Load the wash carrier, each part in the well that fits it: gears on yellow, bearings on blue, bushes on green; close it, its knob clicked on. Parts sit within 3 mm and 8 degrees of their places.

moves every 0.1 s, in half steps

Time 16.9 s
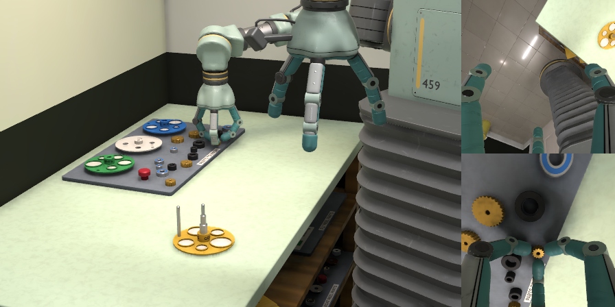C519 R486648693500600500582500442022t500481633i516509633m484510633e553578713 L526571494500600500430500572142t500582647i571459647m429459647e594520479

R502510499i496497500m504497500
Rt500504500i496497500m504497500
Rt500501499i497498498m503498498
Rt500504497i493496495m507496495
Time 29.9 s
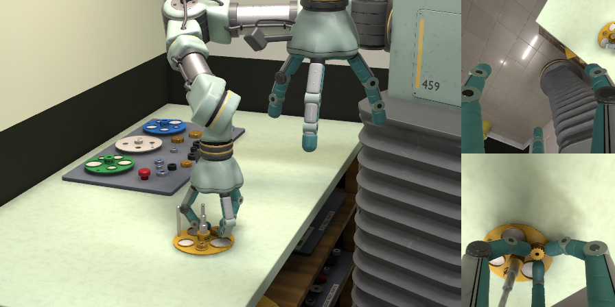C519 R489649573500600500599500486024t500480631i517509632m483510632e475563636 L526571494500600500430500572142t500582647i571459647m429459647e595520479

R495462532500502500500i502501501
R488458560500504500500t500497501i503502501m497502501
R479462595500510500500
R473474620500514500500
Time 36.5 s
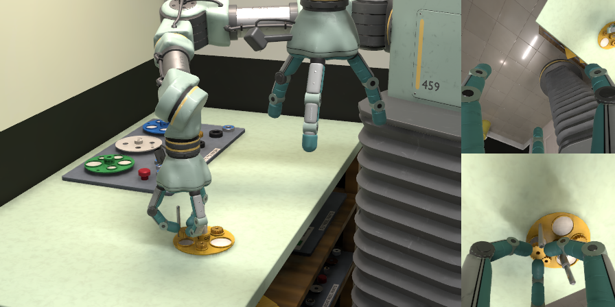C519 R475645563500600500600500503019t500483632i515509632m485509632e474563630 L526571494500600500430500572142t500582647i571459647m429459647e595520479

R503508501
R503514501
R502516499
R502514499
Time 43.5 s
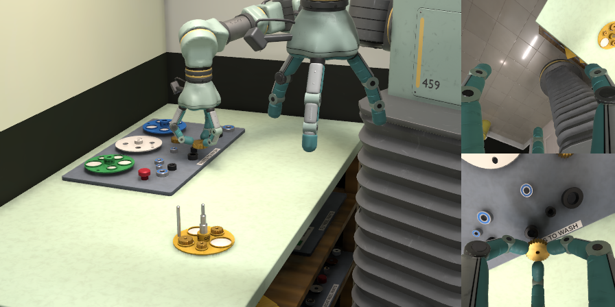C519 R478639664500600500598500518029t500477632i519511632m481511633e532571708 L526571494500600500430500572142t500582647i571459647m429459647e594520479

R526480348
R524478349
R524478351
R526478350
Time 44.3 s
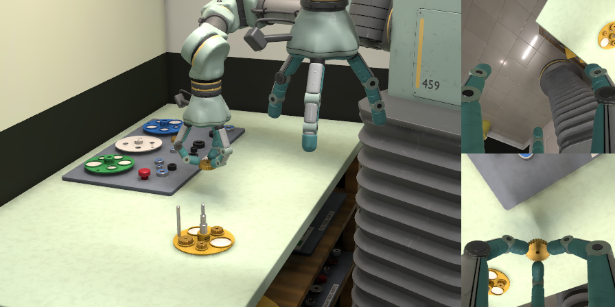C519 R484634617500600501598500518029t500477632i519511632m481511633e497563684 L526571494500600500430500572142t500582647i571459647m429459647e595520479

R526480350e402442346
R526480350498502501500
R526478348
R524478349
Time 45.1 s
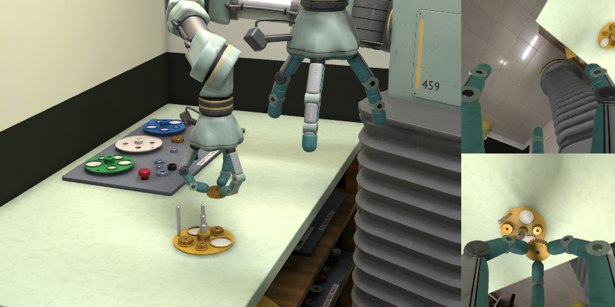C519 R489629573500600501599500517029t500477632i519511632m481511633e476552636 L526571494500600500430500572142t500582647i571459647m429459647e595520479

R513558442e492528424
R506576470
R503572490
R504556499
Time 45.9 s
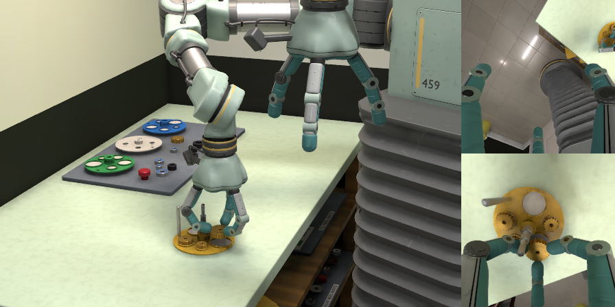C519 R491645563500600500599500517029t500476633i519510632m481510633e474559626 L526571494500600500430500572142t500582647i571459647m429459647e595520479

hold
R504502499
R504508499
R504514499
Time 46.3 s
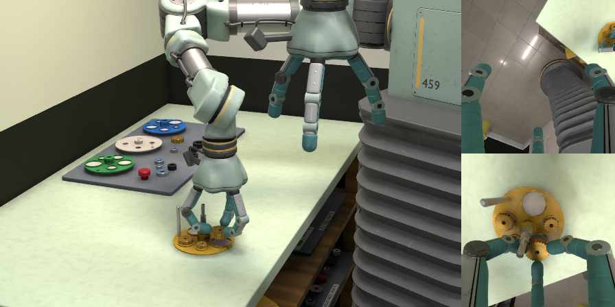C519 R491645563500600500599500517029t500476633i519510632m481510632e474560626 L526571494500600500430500572142t500582647i571459647m429459647e595520479

R504514501
R504514501
R504510501t500505497i495497497m505496497
R502508499t500502499i498499499m502499499
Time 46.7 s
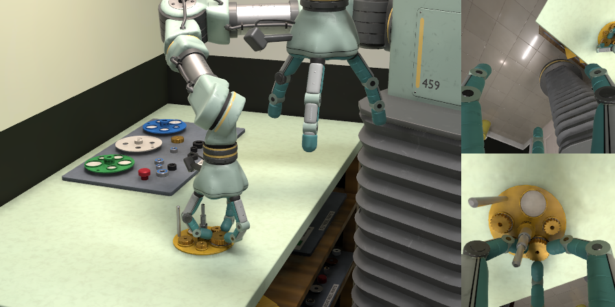C519 R491648563500600500599500517029t500476633i519510632m481510632e474561625 L526571494500600500430500572142t500582647i571459647m429459647e595520479

R502504499t500499500i501500500m499500500
Rt500497500i502501500m498501500
R503496501t500496500i503502500m497502500
R503486501t500497500i503502500m497502500
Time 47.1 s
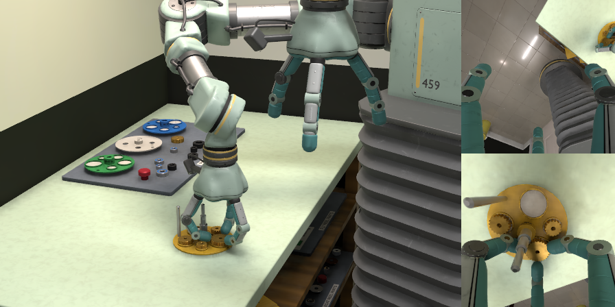C519 R491649562500600500599500517033t500474633i521511632m479511632e474562625 L526571494500600500430500572142t500582647i571459647m429459647e595520479

R503470501t500499500i502502500m498502500
R503442501
R503416501t500501500m499501500
R502404510
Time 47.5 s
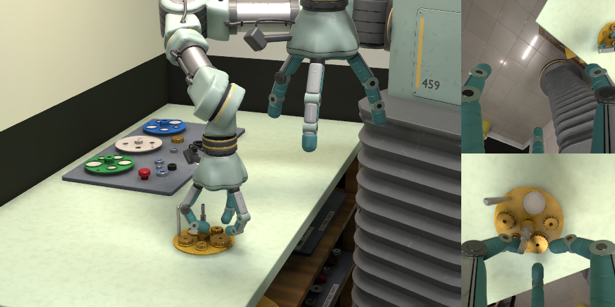C519 R491642563500600500599500517037t500473633i523513632m477512633e474558627 L526571494500600500430500572142t500582647i571459647m429459647e595520479

R499404526m500501500
R490426559500504500500
R481452594500508500500t500501500m501500500
R474478622500512500500e523496632
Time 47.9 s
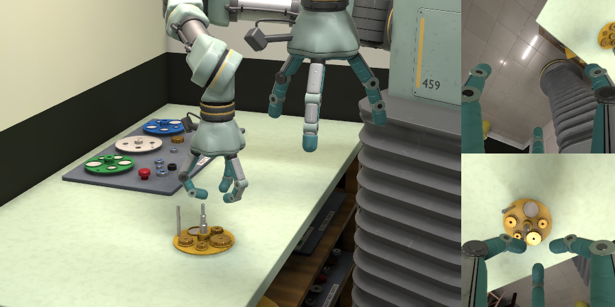C519 R489630570499600500599501515037t500474633i523513632m477513633e476552637 L526571493500600500430500572142t500582647i571459647m429459647e595520479

R471496636500516500500e532508641
R471506643502518499500
R471512643502518499500
R471514643502518499500
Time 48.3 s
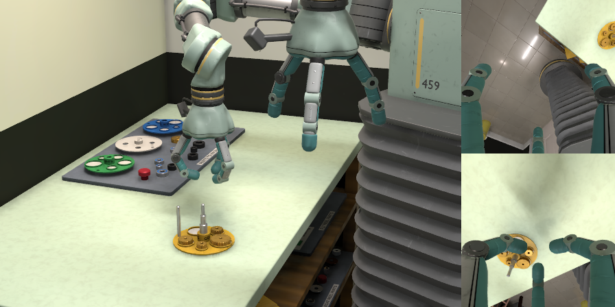C519 R484630591500600500600500507036t500474633i523513632m478513633e482554660 L526571494500600500430500572142t500582647i571459647m429459647e595520479

R472514644500518500500
R472514644500520500500
R472514644500520500500
R472514644502522499500
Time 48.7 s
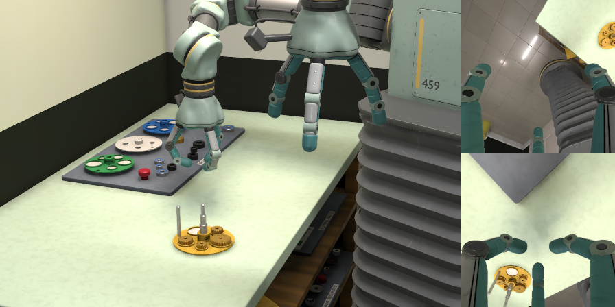C519 R480633614500600499600500496036t500474633i523513632m478513633e495562682 L526571494500600500430500572142t500582647i571459647m429459647e595520479

R470514645503520501500
R470512645503522501500e597548584
R470512645503520501500
R470512645500522500500
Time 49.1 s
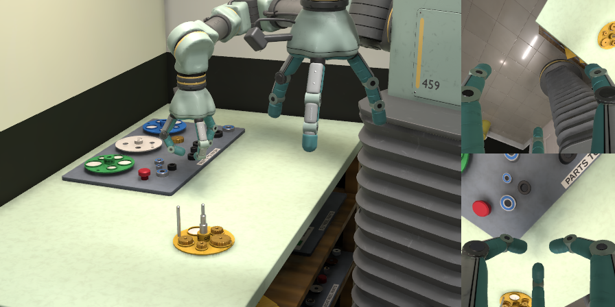C519 R475635636500600500599500485036t500474633i523513632m478513633e511570697 L526571494500600500430500572142t500582647i571459647m429459647e595520479

R470514645500520500500
R472514646500520500500e573518542
R470512645503520501500e564514534
R470512645503520501500e552512526
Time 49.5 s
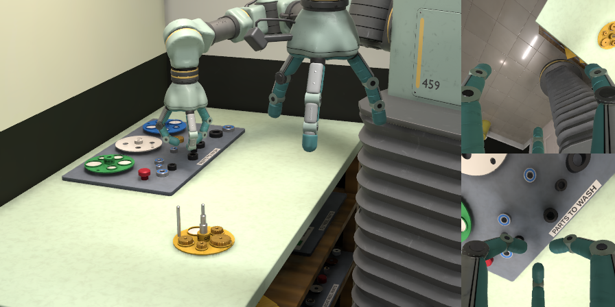C519 R470638659500600499597499474036t500474633i523513632m478513633e524573704 L526571494500600500430500572142t500582647i571459647m429459647e595520479

R470512645503520501500
R470512645501518502500
R470512641501518502500
R474510628501516502500e510502505
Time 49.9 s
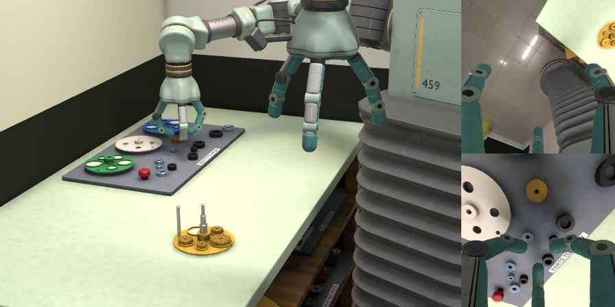C519 R465640682500600500593500464036t500474633i523513632m478513633e531573707 L526571494500600500430500572142t500582647i571459647m429459647e595520479

R478510610500514500500e500500500
R484506585e499506498
R490504559503506501500e495502498
R495500534
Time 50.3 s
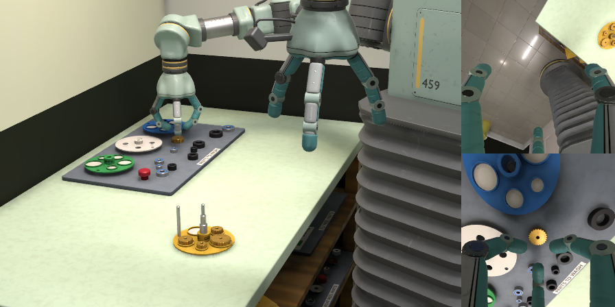C519 R462642697500600499591500459036t500474633i523513632m478513633e531574708 L526571494500600500430500572142t500582647i571459647m429459647e595520479

hold
hold
hold
hold
R502504499
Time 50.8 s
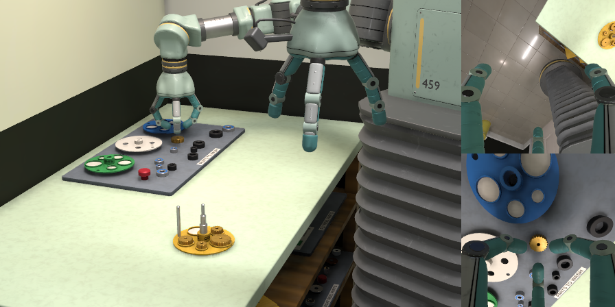C519 R461642699500600500591500458036t500474633i523513632m478513633e531574708 L526571494500600500430500572142t500582647i571459647m429459647e595520479

R502510499
R502518499
R503522501
R503522501
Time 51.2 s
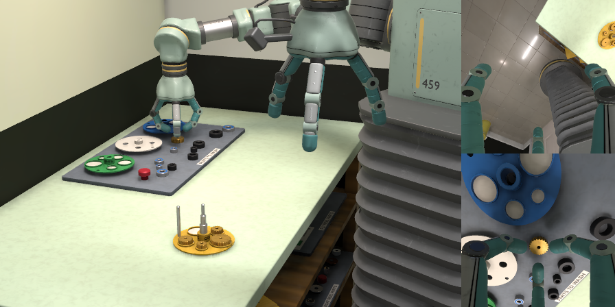C519 R461645699500600500591500458036t500474633i523513632m478513633e531575707 L526571494500600500430500572142t500582647i571459647m429459647e595520479

R504518501t500504500i496498500m503498500
R503512501m504498500
R504506501t500504500i496498500m504498500
R503502501t500503500i496498500m504498500
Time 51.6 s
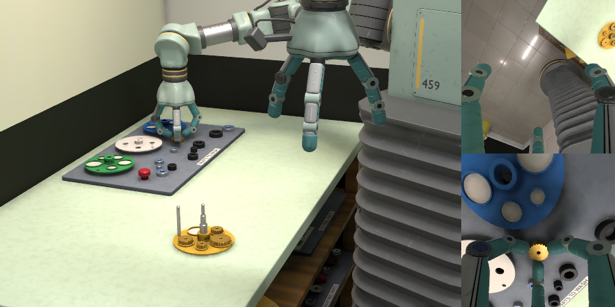C519 R461648699500600500591500458028t500478633i519511632m481511633e531576707 L526571494500600500430500572142t500582647i571459647m429459647e595520479

Rt500503500i496498500m504498500
R502498499t500503500m500499500
R504496499t500499499i498499499m502499499
R504488494t500501498i496498497m504497497
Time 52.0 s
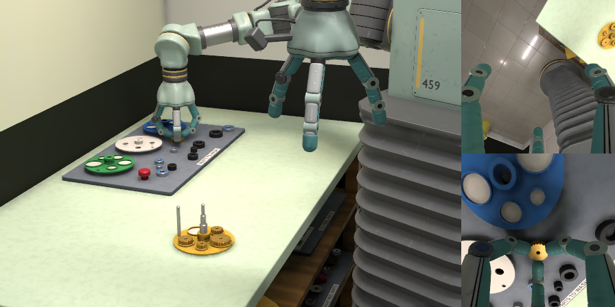C519 R461648699500600500591500458024t500480633i517510633m482510633e531576707 L526571494500600500430500572142t500582647i571459647m429459647e595520479

R505480485m505497497
R509472454500502500500t500504498i495497497m506497497
R516472420500504500500e495500498
R520476386500508500500i494497497e489508493
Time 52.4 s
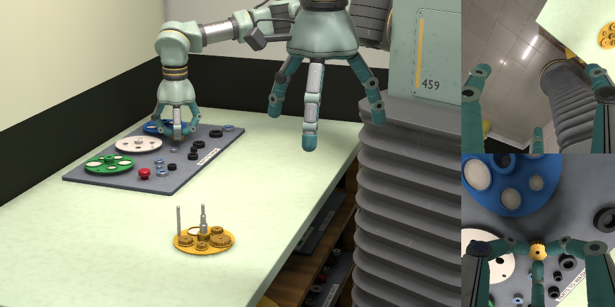C519 R462645696500600500591500458024t500479632i517509632m483509632e531575707 L526571494500600500430500572142t500582647i571459647m429459647e595520479

R524480366498510501500t500505498m507497497
R524484355498510501500i493496496m508496496
R526486350500510500500t500505497i492496495m508496495
R528486349499510498500m508495495e442500470
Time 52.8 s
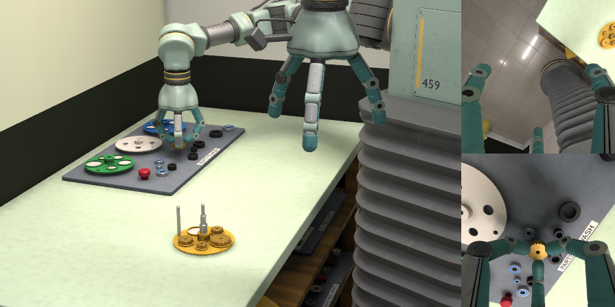C519 R465643672499600500588501453024t500480633i518509633m483510633e527576705 L526571494500600500430500572142t500582647i571459647m429459647e595520479

R528486349499510498500e434496464
R528486349498512501500
R526486350498512501500e413468447
R526486350498512501500e405450439
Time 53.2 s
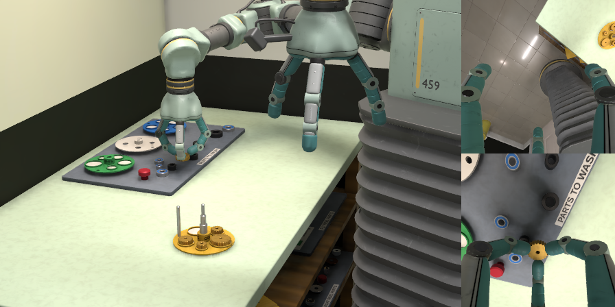C519 R468641648500600501585501448024t500479633i517509633m483510633e516574700 L526571494500600500430500572142t500582647i571459647m429459647e595520479

R528486349498512501500e395438423
R530486349499512498500
R529488347499512498500
R528488347497512499500
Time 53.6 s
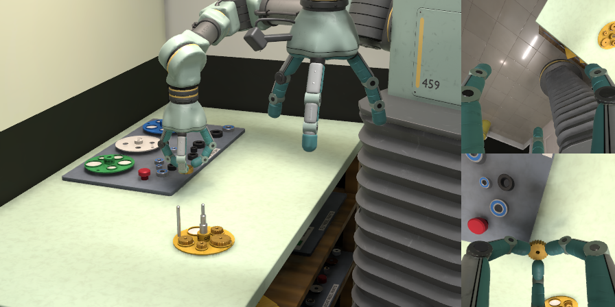C519 R472640625500600501582501443024t500479633i517509633m483510633e500565687 L526571494500600500430500572142t500582647i571459647m429459647e595520479

R528488347498512501500
R528486349498512501500
R530486349498512501500
R528490349498512501500
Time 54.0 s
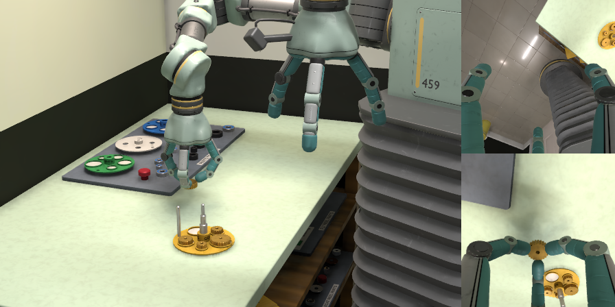C519 R475638604500600500579501438024t500479633i517509633m483510633e485558667 L526571494500600500430500572142t500582647i571459647m429459647e595520479

R527496352499510498500
R524512368500508500500
R522526390
R516536428498504501500
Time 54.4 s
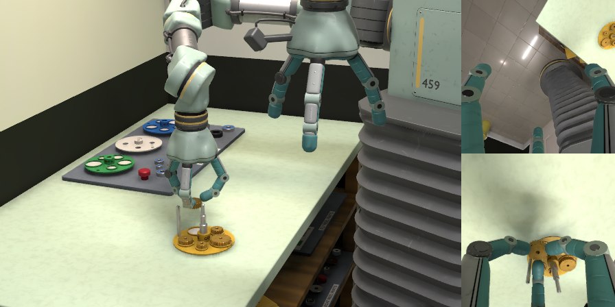C519 R478639582500600501575501434024t500479633i517509633m483510633e477557646 L526571493500600500430500572142t500582647i571459647m429459647e595520479

R511534460
R506522483
R504510494
hold
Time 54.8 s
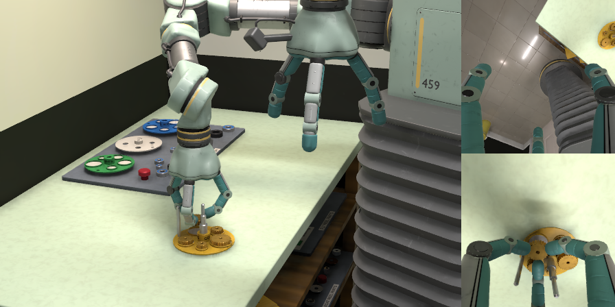C519 R479644574500600500574500433024t500479633i517509633m483510633e476559640 L526571494500600500430500572142t500582647i571459647m429459647e595520479

hold
hold
R502502499
R503508501
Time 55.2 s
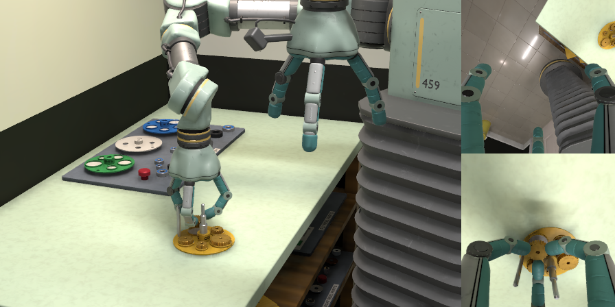C519 R479645574500600500574500433024t500479633i517509633m483510633e476560640 L526571494500600500430500572142t500582647i571459647m429459647e595520479

R503514501
R504514501
R504512499
R504510499t500504498i494497497m506496496
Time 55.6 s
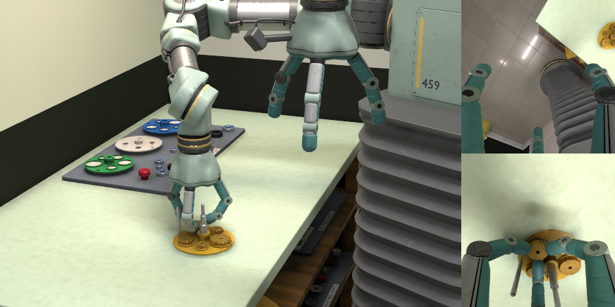C519 R479647574500600500574500433024t500479633i517509633m483510633e476561639 L526571494500600500430500572142t500582647i571459647m429459647e595520479

R502508499t500501500i498499499m502499499
Rt500499500i501500500m499500500
Rt500498500i502501500m498501500
R503496501t500496500i503502500m497502500
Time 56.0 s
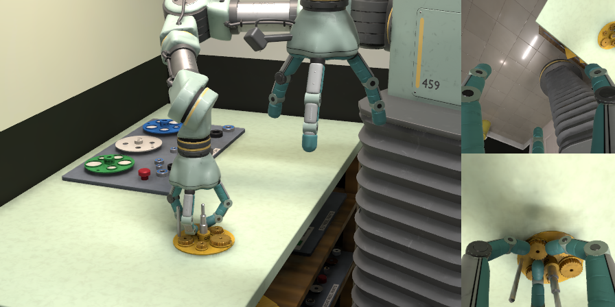C519 R479649574500600500574500433026t500478633i518510633m482510633e476562639 L526571494500600500430500572142t500582647i571459647m429459647e595520479

R503486501t500497500i503502500m496502500
R502470506i502502500
R500446523m499501500e506472528
R494428549500498500500e512462551
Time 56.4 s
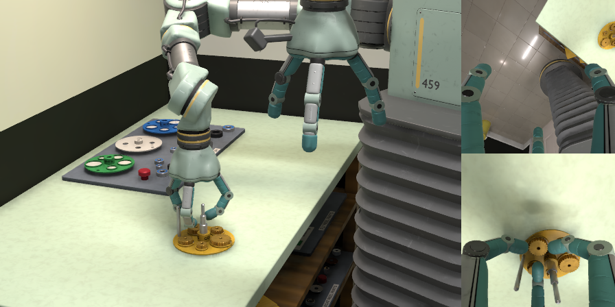C519 R479644576500600500574500433032t500476633i521512633m479512633e476560641 L526572493500600500430500572142t500582647i571459647m429459647e595520479

R486430584500492500500
R480442614500484500500t500501500i499500500m501500500
R475464637502478499500t500504499i496498498m504498498
R475482647502474499500t500501500i499500500m501500500
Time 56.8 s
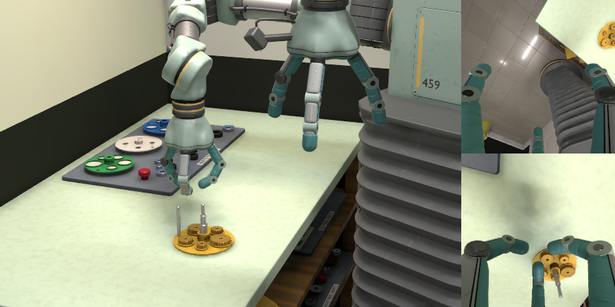C519 R476636590500600499578500438030t500477633i520512632m480512633e481556658 L526571494500600500430500572142t500582647i571459647m429459647e595520479

R474494650502470499500t500502499i497498498m503498498
R474500652500468500500t500500501i501500501m499500501
R474500652500466500500
R474502652500466500500
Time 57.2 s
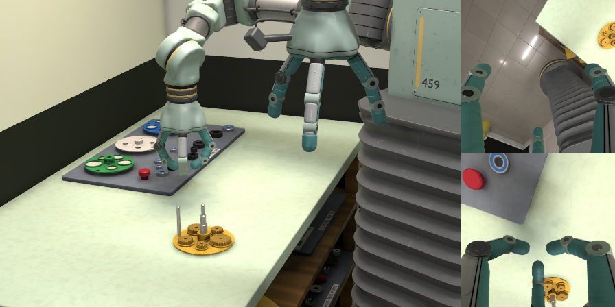C519 R471636617500600499589500454028t500478633i519511632m481511633e493561680 L526571494500600500430500572142t500582647i571459647m429459647e595520479

R472502653503466501500e591552597
R472502653503466501500
R472502653503464501500
R472502653500464500500
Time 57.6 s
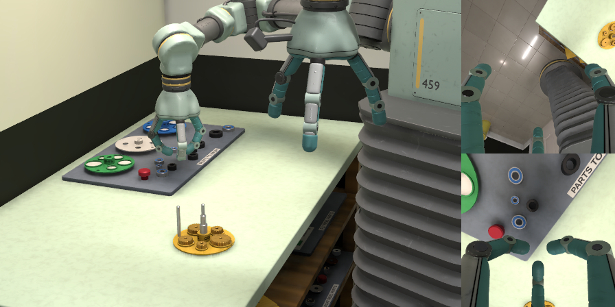C519 R467636638500600500595500468028t500478633i519511633m481511633e508569695 L526571494500600500430500572142t500582647i571459647m429459647e595520479

R472502653500462500500
R472502653500462500500e564510543
R472500653503464501500e555508533
R472500653503464501500
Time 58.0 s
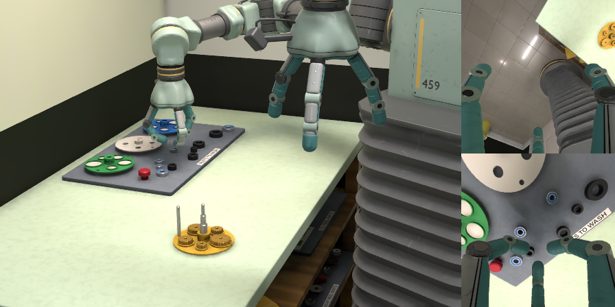C519 R462637664500600499599500490028t500478633i519511633m481511633e520571702 L526571494500600500430500572142t500582647i571459647m429459647e595520479

R473502654503464501500
R473502654501464502500
R472502653501466502500e512488509
R472500653501466502500e503490503
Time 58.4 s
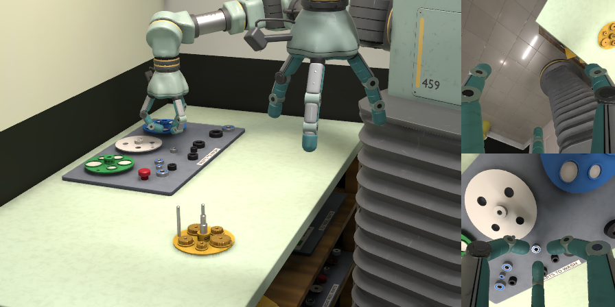C519 R458638688500600499600500508028t500478633i519511633m481511633e526570706 L526571494500600500430500572142t500582647i571459647m429459647e595520479

R472500651501466502500e492492496
R473500648503468501500e479492489
R475500637503472501500e466494483
R478500621503476501500
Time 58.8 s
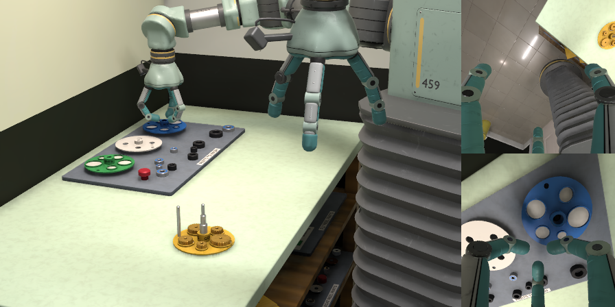C519 R453639711500600499597500524028t500478633i519511633m481511633e524568705 L526571494500600500430500572142t500582647i571459647m429459647e595520479

R485498593501482502500
R492496565501488502500
R497496537
hold
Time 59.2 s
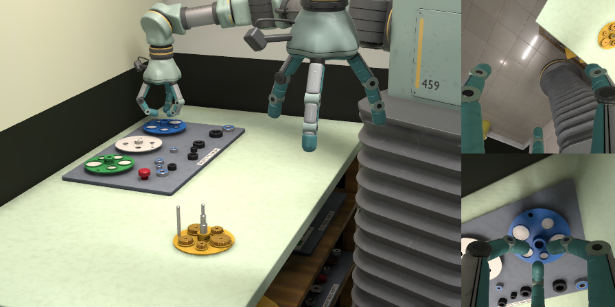C519 R452639722500600500595500531028t500478633i519511633m481511633e519568702 L526571494500600500430500572142t500582647i571459647m429459647e595520479

hold
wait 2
R502504499
R504512499
R504522499
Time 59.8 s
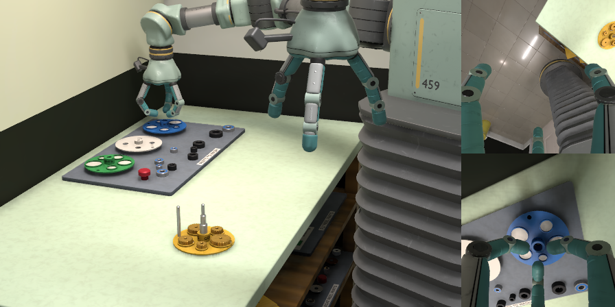C519 R451640722500600500595501531028t500478633i519511633m481511633e519568702 L526571494500600500430500572142t500582647i571459647m429459647e595520479

R504526499
R502524499
R504520499t500505500i496498500m504498500
R504514499m505497500
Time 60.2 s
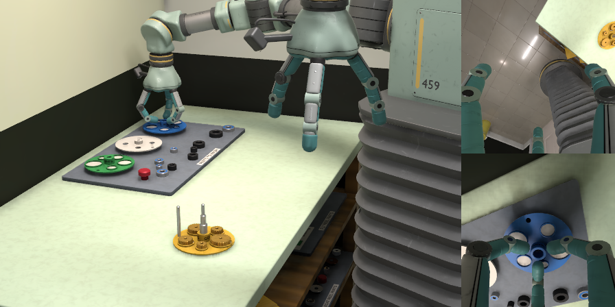C519 R451644722500600500595500531027t500479633i519511633m481511633e518570701 L526571494500600500430500572142t500582647i571459647m429459647e595520479

R504508499t500505500i495498500
R504502501500500500500t500504500i495497500m505497500
Rt500501498i497498498m503498498
Rt500504496i493496495m507496495
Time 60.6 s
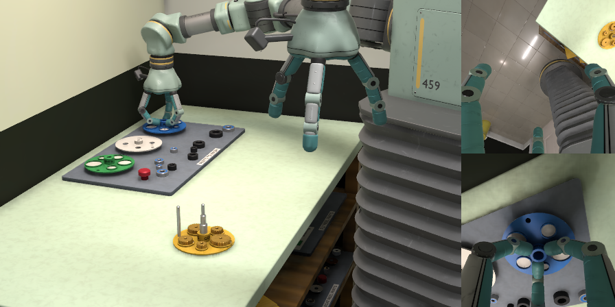C519 R451645722499600500595501531020t500483634i516509633m484509634e517570701 L526571494500600500430500572142t500582647i571459647m429459647e595520479

R504498499t500506494i490494492m510495492
R503488497t500507496i491495494
R505476490m509495494
R512464464t500506497
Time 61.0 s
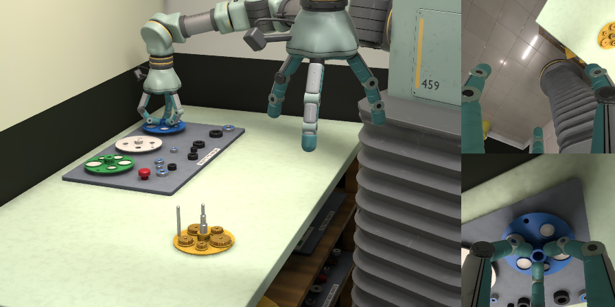C519 R451645721500600500595500531018t500483632i515508632m485508632e518570701 L526571494500600500430500572142t500582647i571459647m429459647e595520479

R518458432500498500500e533490520
R524462397e538494522
R530468376e535498519
R533476362500498500500e526498514
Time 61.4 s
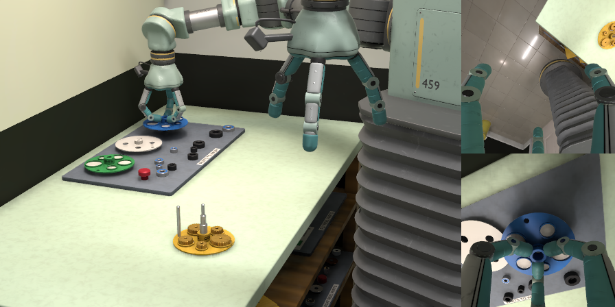C519 R454639708500600500595500532018t500483632i515508632m485508632e524568705 L526571494500600500430500572142t500582647i571459647m429459647e595520479

R535480355500496500500e515502507
R536482353
R536482353498496501500
R536482353497496499500
